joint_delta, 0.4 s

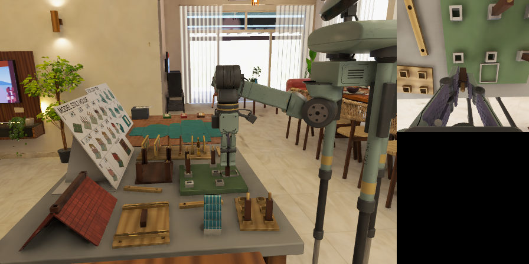R joints 35 103 -76 117 -72 96 -93, 599 183 93, 0 1 -100, -3 -100 -1, 13. Torso joints 582. Base. Camera 742 996 384, -7 -97 -24, -100 7 -2

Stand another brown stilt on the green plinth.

R581481506496487523400494 B500500500
